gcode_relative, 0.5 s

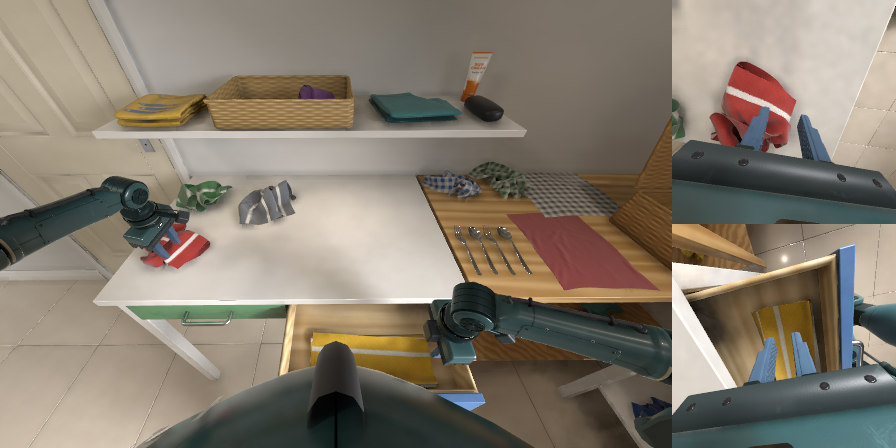R 318 -224 834, 7 -1 -100, -100 -1 -7, 22. L 551 460 906, 15 10 -98, -98 17 -13, 39. Base. Head 0 43. Camera 112 0 1403, 73 0 -68, 0 -100 0

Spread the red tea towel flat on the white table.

T2 G91 G1 X11.1 Y-0.4 Z-18.8 A3.4 B5.2 C-14.7 S39.1
